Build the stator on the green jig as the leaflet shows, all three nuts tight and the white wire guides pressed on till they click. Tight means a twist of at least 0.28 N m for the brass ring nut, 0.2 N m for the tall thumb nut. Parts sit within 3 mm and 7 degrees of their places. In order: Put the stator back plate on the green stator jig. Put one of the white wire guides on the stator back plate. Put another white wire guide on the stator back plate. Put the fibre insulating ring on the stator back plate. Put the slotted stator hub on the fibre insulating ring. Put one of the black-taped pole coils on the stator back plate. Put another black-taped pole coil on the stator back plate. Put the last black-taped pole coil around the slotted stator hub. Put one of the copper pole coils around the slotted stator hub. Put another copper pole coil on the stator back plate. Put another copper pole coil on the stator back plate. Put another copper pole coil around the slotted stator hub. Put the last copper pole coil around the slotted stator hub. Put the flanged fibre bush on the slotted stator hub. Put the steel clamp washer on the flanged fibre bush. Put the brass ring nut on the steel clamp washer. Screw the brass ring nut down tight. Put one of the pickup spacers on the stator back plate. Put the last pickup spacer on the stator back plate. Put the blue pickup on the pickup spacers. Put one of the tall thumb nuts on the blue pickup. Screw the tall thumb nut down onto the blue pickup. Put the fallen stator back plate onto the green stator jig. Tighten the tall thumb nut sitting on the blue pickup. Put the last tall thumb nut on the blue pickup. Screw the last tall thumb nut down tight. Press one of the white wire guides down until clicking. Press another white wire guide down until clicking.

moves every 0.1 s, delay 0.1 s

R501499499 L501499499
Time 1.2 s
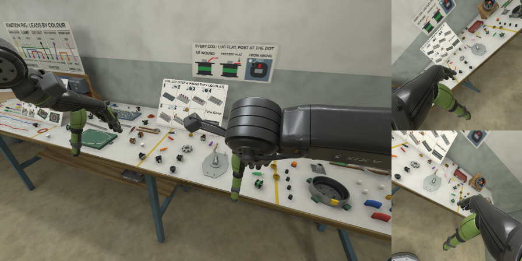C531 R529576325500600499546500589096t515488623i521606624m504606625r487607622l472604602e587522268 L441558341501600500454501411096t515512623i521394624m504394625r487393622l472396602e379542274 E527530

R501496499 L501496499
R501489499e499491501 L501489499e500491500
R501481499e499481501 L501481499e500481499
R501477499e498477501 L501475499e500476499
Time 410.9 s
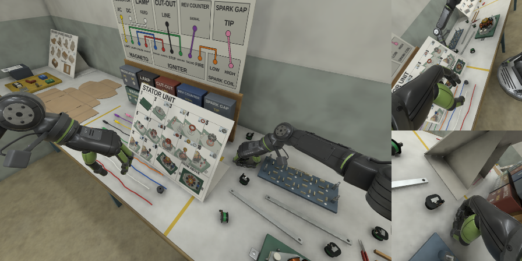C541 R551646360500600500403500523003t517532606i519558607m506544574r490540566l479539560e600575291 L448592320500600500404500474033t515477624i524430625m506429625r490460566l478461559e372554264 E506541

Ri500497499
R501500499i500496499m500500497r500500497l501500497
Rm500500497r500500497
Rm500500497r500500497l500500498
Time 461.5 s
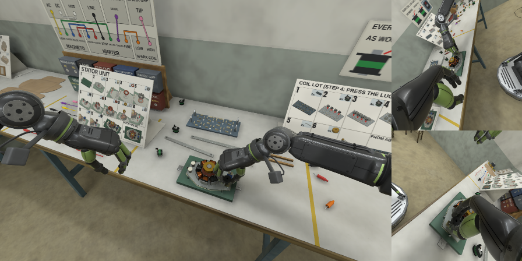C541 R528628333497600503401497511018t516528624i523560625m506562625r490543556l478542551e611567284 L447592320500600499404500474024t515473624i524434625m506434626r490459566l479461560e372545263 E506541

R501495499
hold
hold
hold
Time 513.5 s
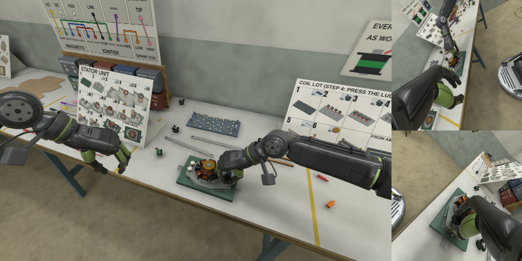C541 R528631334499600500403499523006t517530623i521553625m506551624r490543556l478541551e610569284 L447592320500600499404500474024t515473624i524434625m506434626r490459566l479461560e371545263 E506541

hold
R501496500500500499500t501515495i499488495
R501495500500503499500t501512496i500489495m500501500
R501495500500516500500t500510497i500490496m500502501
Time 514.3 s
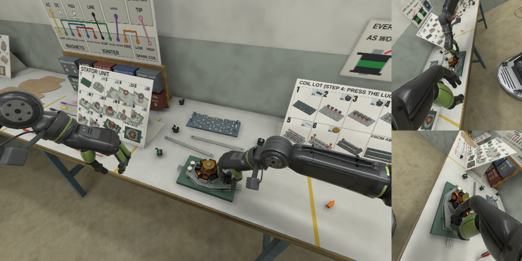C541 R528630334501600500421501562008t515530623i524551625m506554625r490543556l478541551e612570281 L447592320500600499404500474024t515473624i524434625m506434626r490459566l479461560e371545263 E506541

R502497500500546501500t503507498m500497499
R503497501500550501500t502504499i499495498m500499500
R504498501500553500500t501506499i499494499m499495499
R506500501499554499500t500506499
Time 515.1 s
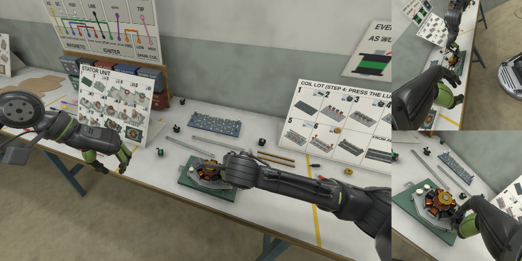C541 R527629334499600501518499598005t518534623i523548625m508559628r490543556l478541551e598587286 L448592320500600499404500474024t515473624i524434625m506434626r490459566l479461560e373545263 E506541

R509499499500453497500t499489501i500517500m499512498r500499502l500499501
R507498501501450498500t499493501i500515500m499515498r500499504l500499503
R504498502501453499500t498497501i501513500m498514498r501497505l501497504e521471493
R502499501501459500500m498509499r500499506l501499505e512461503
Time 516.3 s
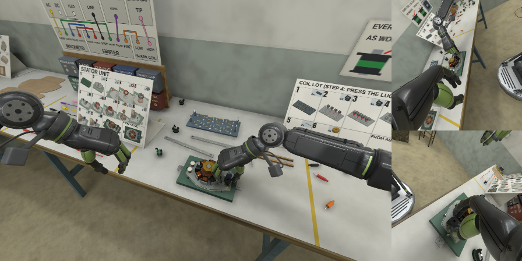C541 R528629334500600500400500492031t515524625i523570625m506570625r490541566l478539559e607567287 L447592320500600499404500474024t515473624i524434625m506434626r490459566l479461560e371545263 E506541

R500500498500450499500
R500499499501448500500e456498526
R501500498501448500500
R501500499501449499500t496501499
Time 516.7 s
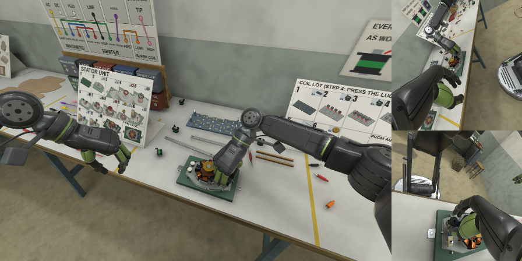C541 R528628334499600500434499425032t520523625i523570625m506570625r490541566l478539559e591569297 L447592320500600499404500474024t515473624i524434625m506434626r490459566l479461560e371545263 E506541

R499501500501452499500t493507499i500496500m500495500e457493516
R497503500500464499500t491505500
R496504500500479500500i500496500m500495500
R496503499501492500500t487503500i500496500m500495500
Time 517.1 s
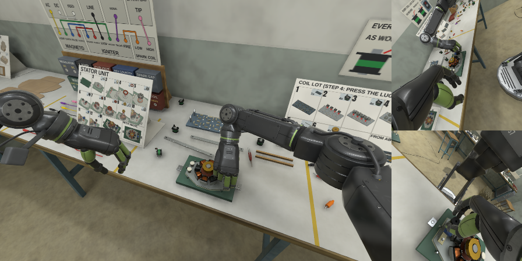C541 R529628334500600499487499401023t529528624i523566625m506565625r490541566l478539559e575566304 L447591320500600499404500474024t515473624i524434625m506434626r490459566l479461560e371545263 E506541

R495503499501507500500t486503500i500496500m500495500
R495503500501529501500i500496500m501500500
R496502500500546501500t486503500i500496500m500501499e534507488
R497502500500553501500t487504500i500501500e542505483
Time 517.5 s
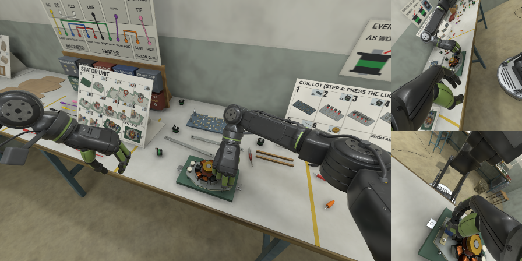C541 R529629334500600500461500408019t526529624i524562626m507564626r490541566l478539559e579568303 L447591320500600499404500474024t515473624i524434625m506434626r490459566l479461560e371545263 E506541

R497501501500554501500i500501500
R498500501500555501500t493507499
R499500500500553501500t497507498i499495499m500498500e541498475
R499500500501549502500t500513496i499493498m500496498r500500498l501500498
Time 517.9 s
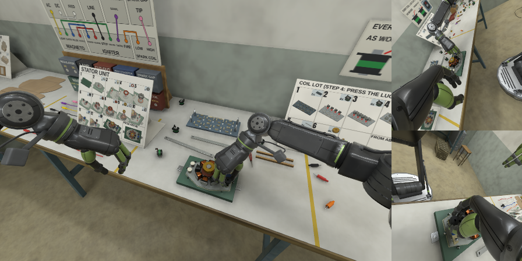C541 R528630334501600500406501465021t516528625i524564626m506564625r490541566l478539559e597570294 L447592320500600499404500474024t515473624i524434625m506434626r490459566l479461560e371545263 E506541

R499499500501545502500t504518495i499491498m500494498r500500497e527485482
R499498499500541501500t505518495r500500497l501501497
R498498499500536501500r500500497
R498499499501534502500t506517495i498491497r500500497l501500498
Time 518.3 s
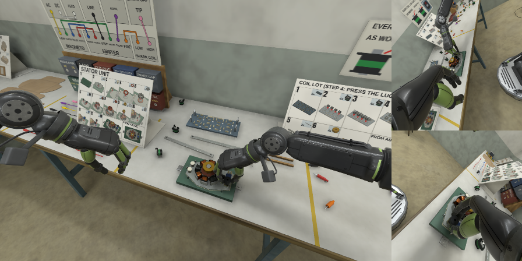C541 R529630334502600499404502528018t516528625i524562626m506560624r490541563l479540557e609563286 L447591320500600499404500474024t515473624i524434625m506434626r490459566l479461560e371545263 E506541

R498499498501534502500t506518495r500500497l500500498e507510491
R498499498500535501500t506518495i498492497r500500497l500500498e504529490
R498499499500537501500e498534493
R499499500500541501500t507519495i499494498m499495498r500501497l500501498
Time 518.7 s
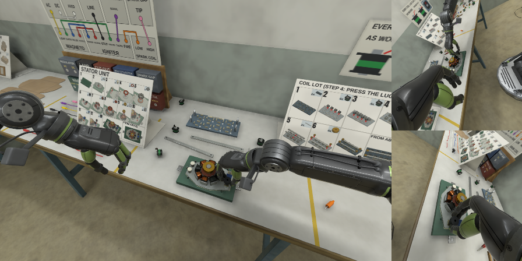C541 R529630334501600499431501572020t516527625i523561625m507563625r490541559l479540554e612567282 L447592320500600499404500474024t515473624i524434625m506434626r490459566l479461560e371545263 E506541

R500500501500547501500
R502501501501552500500i499497499m499490496l500501498
R504501501500555500500t500512496i500497499r500501499e465520520
R506501500500546500500t493508497i500498499m499491497l500501499e468514518
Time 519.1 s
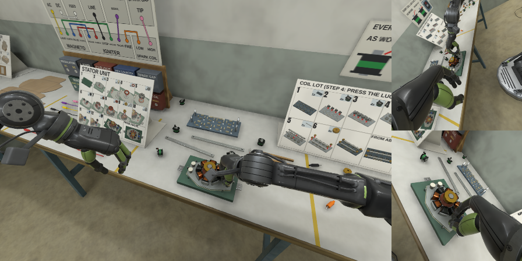C541 R528629335499600500495500600005t524541622i522556624m508565625r490541557l478541552e606579285 L447592320500600499404500474024t515473624i524434625m506434626r490459566l479461560e372545263 E506541

R508501498500524499500r499501499
Rr499501499
Ri500498500
Rm497491497
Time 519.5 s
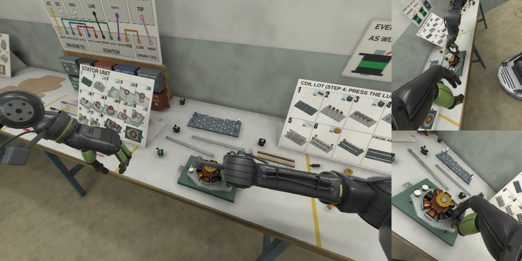C541 R527629335498600501524500597002t519544621i523556623m509565626r490543556l478542551e598582289 L448592320500600499404500474024t515473624i524434625m506434626r490459566l479461560e373545263 E506541

Ri500497500m498491497
Rt497499501i500499500m498492498r500500501l501499501
R510502497499500498500t496490503i500507501m498498499r501497503l500500503
R510502497500485498500t495482503i501512501m497503499r500498505l501498507
R510502498500466498500t495481503i500513501m497504499r500499508l500498504
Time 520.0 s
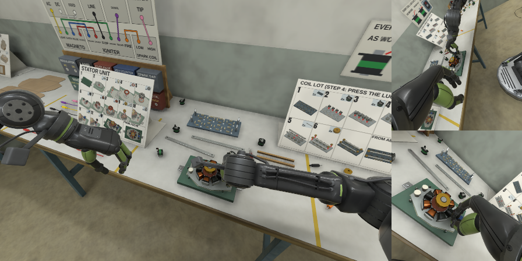C541 R527629335498600501523500597004t520543621i523557624m510565626r490542557l478541552e598582289 L448592320500600499404500474024t515473624i524434625m506434626r490459566l479461560e373545263 E506541

R509501498500455498500t495482502m497505500r500500506l500499502e533480482
R506501499501452499500t496489500m497503500r500500504l500500502e528476485
R503501500501454499500t499496500i500503500
R500500500501459500500t500502500i500501500e511477497
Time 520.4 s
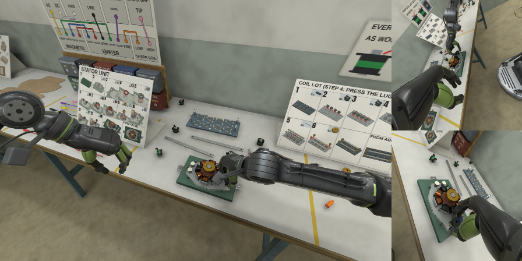C541 R528630334500600499462501592034t514521624i523570625m506571625r490540565l478540557e609575283 L448592320500600500404500474024t515473624i524434625m506434626r490459566l479461560e372545264 E506541

R499498500501461501500t501504500
R500498500501464501500m500500501l501499501
R500498499501466500500m501501501
R499498499501465500500i500499500
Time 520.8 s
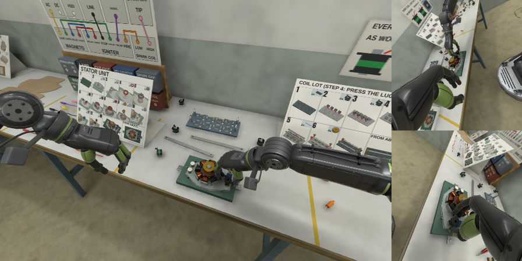C541 R529630334501600500416501555031t515523624i523570625m505568624r490540566l478540559e612566282 L447592320500600499404500473024t515473624i524434625m506434626r490459566l479461560e372545263 E506541

R499499499500463500500e487519507
R500500499500461500500m501504501
R501501498500457500500
R500500498500453500500t500501500m500500501
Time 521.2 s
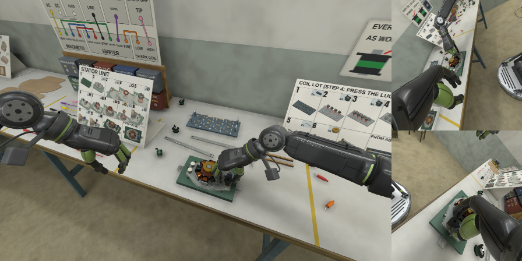C541 R528630334500600500400500503032t515523624i523570625m506570625r490540566l479539559e607571286 L447592320500600499404500473024t515473624i524434625m506434626r490459566l479461560e371545263 E506541

R500499498500465500500m500499500
R500499498
R501499498500497499500t498502500
R501500499
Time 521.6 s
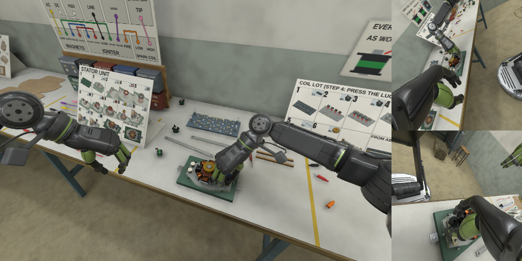C541 R528629334499600500410499456033t517522625i523569625m507570626r490540566l479539559e598573292 L447592320500600499404500474024t515473624i524434625m506434626r490459566l479461560e372545263 E506541

Rt498503500
Rt497503500
hold
R501501499
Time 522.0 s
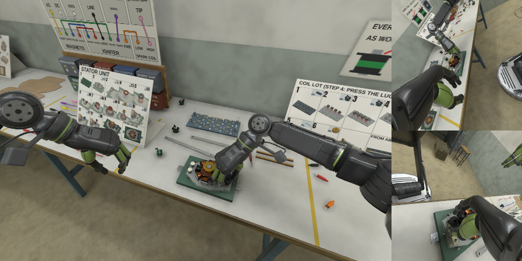C541 R528629334500600500410500456032t516523625i523569625m507570625r490540566l479539559e597573293 L447592320500600499404500474024t515473624i524434625m506434626r490459566l479461560e371546263 E506541

R501502499501502500500t497507499i500497500m500496500
R500503499t499502499i500495500m500495500
R500502499m500495500
Ri500495500m500494500
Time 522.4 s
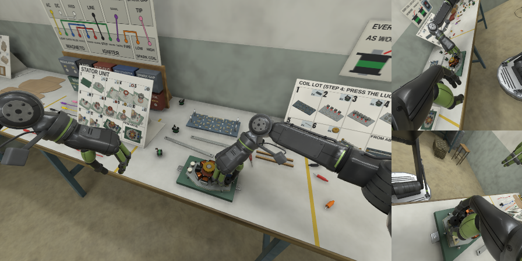C541 R528630334500600500410500457027t516524625i523566625m507566625r490540566l479539559e598573292 L447592320500600499404500474024t515473624i524434625m506434626r490459566l479461560e371546263 E506541

Rt499500500i500495500m500494500
Ri500495500m500494500
Ri500499500m500494500
Rm500494500
Rt499507499i500496499m499497498
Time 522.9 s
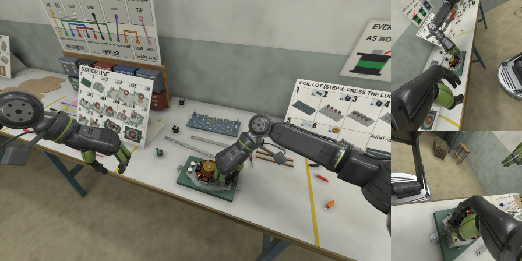C541 R528630334500600500410500457022t517522625i523562626m507558626r490540566l479539559e598573292 L447592320500600499404500474024t515473624i524434625m506434626r490459566l479461560e372545263 E506541

Rt500519495i499491497m499493495r500500498l500500498
Rt501529491i498486495m499489493r500500497
Rt502533488i497484494m499486492r500500497l501500497
Rt500530489r500500497
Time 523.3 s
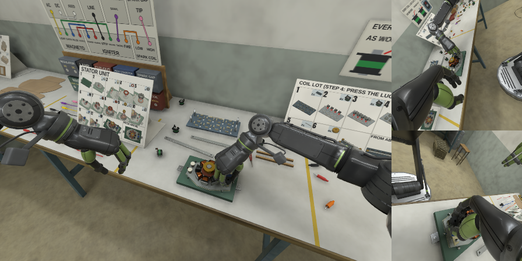C541 R528630334500600500410500457017t518526624i524560625m506557625r490540564l479539557e598573292 L447592320500600499404500474024t515473624i524434625m506434626r490459566l479461560e371545263 E506541

R500501499500506501500t500530489i497483493m499485492r500500497l501501498
R500500499500514501500m499485493r500500497l500500498
R501500499499518501500r500500497l500500498
R501500499499518501500
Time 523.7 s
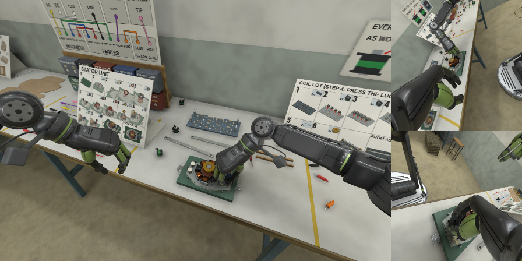C541 R528630334500600500405500470015t517527624i524560625m504554624r490540560l479539555e600573291 L447592320500600499404500474024t515473624i524434625m506434626r490459566l479461560e372545263 E506541

R500500498500512500500t501529490i497484494m502490495r500501497l500501498
hold
Rt502531488i497483493m502489494l500501498
R500500498500500501500i496483493r500501499l500501499
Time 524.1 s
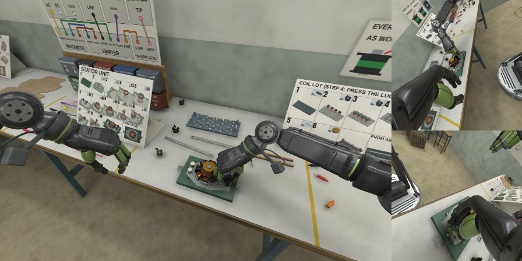C541 R528630334500600500401500484015t516526624i525559625m505554624r490541557l479540552e604573288 L447592320500600499404500474024t515473624i524434625m506434626r490459566l479461560e371546263 E506541

Rl500501499
R501500497500500500500
R501500497500506500500r499501499
R501500498500513500500
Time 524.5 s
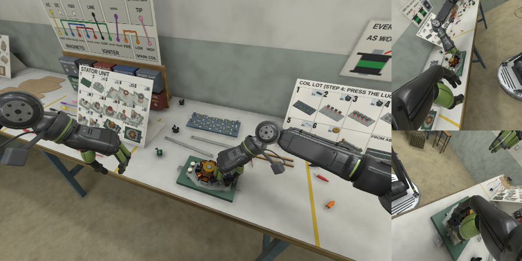C541 R528630334500600500401500486016t516526624i524559625m507555624r490542556l478541551e604574288 L447592320500600499404500474024t515473624i524434625m506434626r490459566l479461560e371546263 E506541

R501500498500517500500
R500499498499518501500e510495493
R500499498499512501500t506531488r500501500
hold
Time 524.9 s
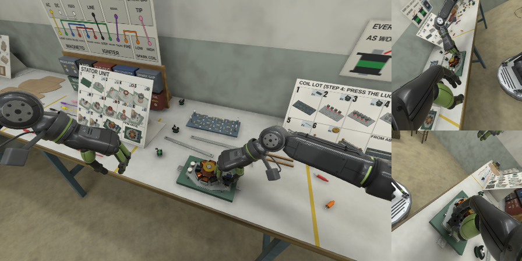C541 R528630334499600500400499510016t513527624i524559625m507556625r490542556l478541551e608572285 L447592320500600499404500474024t515473624i524434625m506434626r490459566l479461560e371546263 E506541

R500500497500501500500
hold
hold
R500500497500504500500t508531488
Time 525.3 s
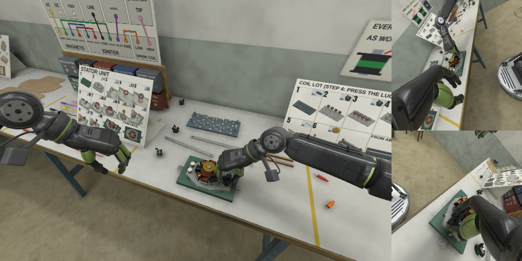C541 R528630334500600500401500512016t514526624i524559625m507556625r490543556l478541551e608572284 L447592320500600499404500474024t515473624i524434625m506434626r490459566l479461560e371545263 E506541

R500500497500508500500
R500500497500509500500
R500500497499509500500
R500499497499506500500
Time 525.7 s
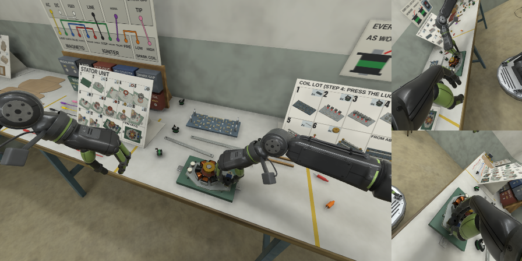C541 R528630334500600501403500523016t515526624i524559625m507555625r490543556l478541551e610571283 L447592320500600499404500474024t515473624i524434625m506434626r490459566l479461560e371546263 E506541

hold
hold
R499500497500499500500t505524493i498487495m498490495
R500500498500495500500t502509498i499496498m499497498
R500500498500480500500t500499500i500501500m501501500
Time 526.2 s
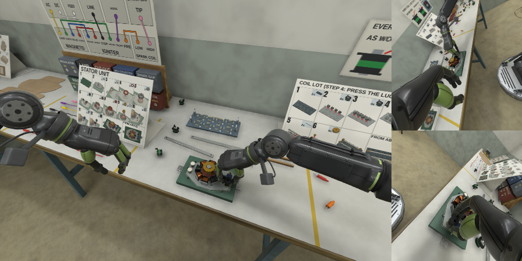C541 R528630334500600500404500527016t515526624i524559625m507555625r490543556l478541551e610571283 L447592320500600499404500474024t515473624i524434625m506434626r490459566l479461560e371546263 E506541

R500500498500465499500t500497500i500503500m501504500
R500501497500458499500t499495500i500504500m501505500
R501501497500456500500t499494500i500510500m500514500r500499502l500500503
R501499498500469501500i500507500m499514500r500498506l500499503
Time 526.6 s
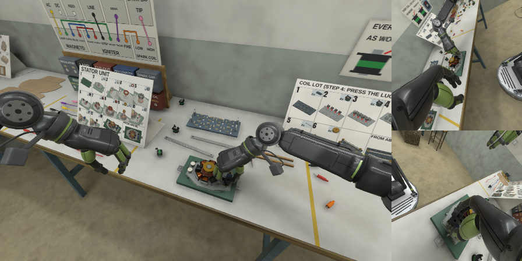C541 R528631334501600500402501482023t516523624i524563625m507559625r490543556l478541551e603573288 L447592320500600499404500474024t515473624i524434625m506434626r490459566l479461560e372545263 E506541

R500498499500488500500t500499500m499508500r500499504l501498506
Rm499501501e498495503
Rr500500502l500500503
Rt499502500l500500502
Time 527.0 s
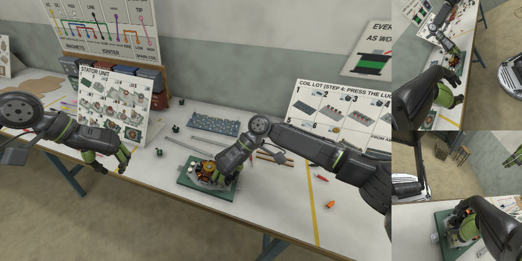C541 R528630334500600500410500455037t515519624i524570625m506571625r490541561l479539557e598573292 L447592320500600499404500474024t515473624i524434625m506434626r490459566l479461560e372545263 E506541

Rm500499500r500500502
Rr500500502
Rt500501500r500500502l501500501
Rr500500502
Rt500501500
Rt499502500r500499501
Rr500499501
R501499498500501500500
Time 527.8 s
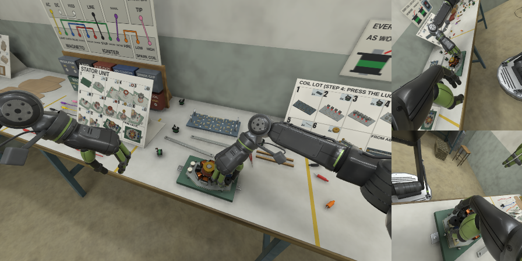C541 R528630334500600500410500456035t515520624i524570625m506570625r490541566l479539559e598573293 L447592320500600499404500474024t515473624i524434625m506434626r490459566l479461560e372545263 E506541

R501499498500502500500i500495500m500495500
Rt500501500
Ri500495500m500495500
Ri500495500m500494500
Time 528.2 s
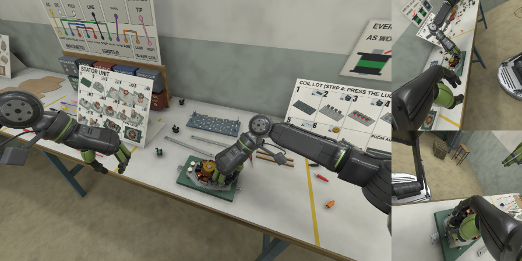C541 R528630333500600500410500457030t515520624i524565625m506565626r490540566l479539559e598573292 L447592320500600499404500474024t515473624i524434625m506434626r490459566l479461560e372545263 E506541

Ri500495500m500495500
Ri500495500m500494500
Ri500494500m500494500
Ri500499500m500494500
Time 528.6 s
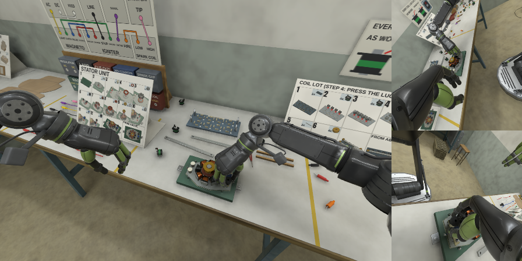C541 R528630333500600500410500457024t515520625i524560626m506559626r490540566l479539559e598573292 L447592320500600499404500474024t515473624i524434625m506434626r490459566l479461560e372545263 E506541

Rt500504499i499498499m500499499
Rt501513498i498494498m500496497r500500499l500500499
Rt502524494i498489496m499491495r500500497l500500497
Rt502532489i497483493m499485492
R500498499500502501500i497483493m499485492r500500497l501500497
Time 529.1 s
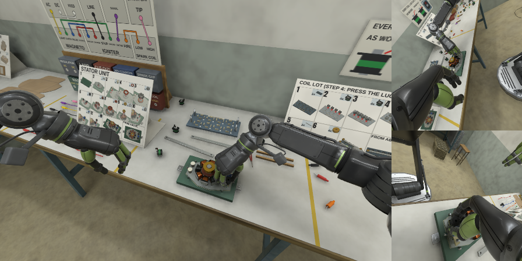C541 R528631333500600500410500457015t517526624i524558625m506556625r490540564l479539557e598573292 L447592320500600499404500474024t515473624i524434625m506434626r490459566l479461560e372545263 E506541

R500497499500508501500t500529490i497482493m499485492r500500497
R500496499501515500500l501501498
R499495499501518500500t500524491i496485494m502490495r500500497l500500498
R499496499500516501500t500523491l500500498
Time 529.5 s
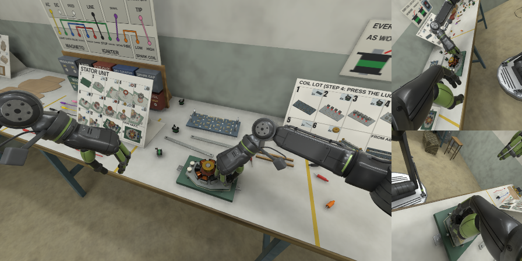C541 R528631333500600500404500472000t516534622i525551624m502548622r490540561l479540555e601573290 L447591320500600499404500474024t515473624i524434625m506434626r490459566l479461560e371545263 E506541

R499497499500509501500t503525490i496487495r500501497l500500498
Ri498484493l500501498
hold
Rt501525489i496486493r500501499l500501499
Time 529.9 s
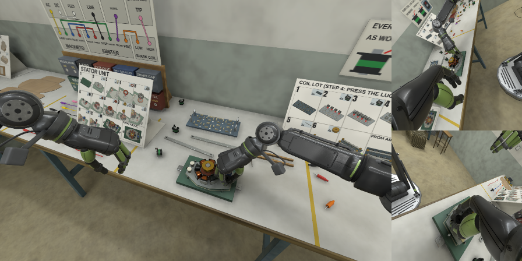C541 R528631333500600500401500484000t517535623i526550624m502548622r490541558l479540552e604573288 L447591320500600499404500474024t515473624i524434625m506434626r490459566l479461560e371545263 E506541

R500497499500502500500i494491495m503490495l500501499
R499497499500509500500
R499497500500515500500t500524490i497487494r499501499
R499497500500518500500e509494494
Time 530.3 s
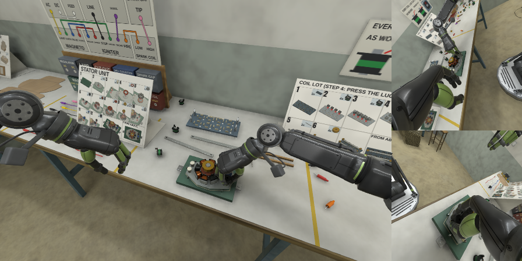C541 R528631333499600500400499493000t517535622i524551624m502549622r490542557l478542551e605573287 L447591320500600499404500474024t515473624i524434625m506434626r490459566l479461560e371545263 E506541

R499497500500517500500
R499497500500510500500t501525489i496490496r500501499
hold
hold
